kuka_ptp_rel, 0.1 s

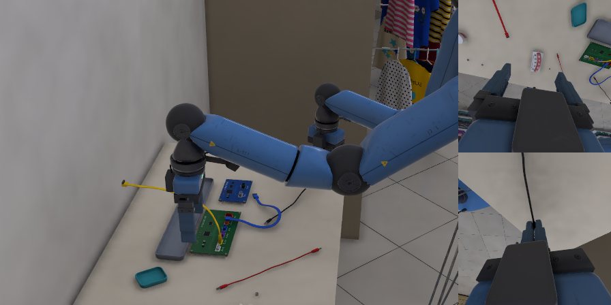R joints 37 3 92 0 -95 -93, 384 -442 56, 0 0 -100, 83 -56 0, 7. L joints -2 45 67 0 -112 2, 671 193 279, 0 0 -100, 0 -100 0, 94. Torso joints 801. Base. Camera 454 1363 1083, 10 -87 -48, -99 -10 -3

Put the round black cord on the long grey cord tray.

R: PTP_REL {A1 -1.61, A2 0.17, A3 3.23, A4 -0.11, A5 -3.12, A6 1.59}
R: GRIP(0.0)
